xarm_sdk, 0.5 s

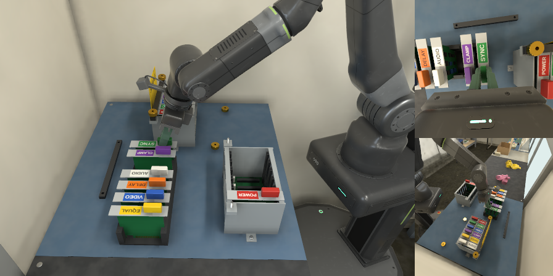R 621 -151 123, 31 -10 -95, -33 -94 0, 12. Camera 713 471 650, -25 -72 -64, -95 32 1
arm.set_servo_cartesian([621.2, -151.0, 123.4, -179.7, -18.9, -19.3])
arm.set_gripper_position(94)

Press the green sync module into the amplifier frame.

arm.set_servo_cartesian([621.4, -150.8, 167.8, -179.8, -18.9, -19.3])
arm.set_gripper_position(0)
